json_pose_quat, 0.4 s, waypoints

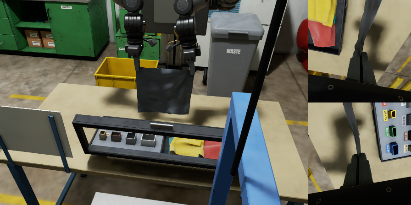R 479 -138 304, 0 3 -100, 100 -2 0, 2. L 483 114 304, 0 21 -98, -100 1 0, 2. Base. Camera 1513 84 884, -80 -11 -60, -14 99 0
{"right": {"position": [0.479, -0.138, 0.304], "rotation": [0.011, -0.714, -0.700, -0.010], "gripper": 0.002}, "left": {"position": [0.483, 0.114, 0.304], "rotation": [0.073, -0.699, 0.708, 0.074], "gripper": 0.002}, "base": [0.000, 0.000, 0.000]}

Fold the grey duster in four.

{"right": {"position": [0.500, -0.138, 0.326], "rotation": [0.010, -0.714, -0.700, -0.010], "gripper": 0.000}, "left": {"position": [0.505, 0.113, 0.326], "rotation": [0.074, -0.699, 0.707, 0.074], "gripper": 0.000}}
